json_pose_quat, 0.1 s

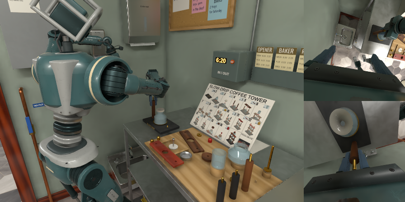R 569 -24 128, 0 0 -100, -87 50 0, 24. L 511 226 349, 24 -19 -95, -40 -91 8, 110. Base. Camera -384 -722 566, 76 56 -33, 59 -81 -2
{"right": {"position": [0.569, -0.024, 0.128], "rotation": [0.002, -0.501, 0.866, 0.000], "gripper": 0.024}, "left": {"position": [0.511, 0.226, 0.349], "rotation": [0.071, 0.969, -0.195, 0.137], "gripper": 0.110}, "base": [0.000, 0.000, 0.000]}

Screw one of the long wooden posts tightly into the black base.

{"right": {"rotation": [0.002, -0.501, 0.865, 0.001], "gripper": 0.035}}
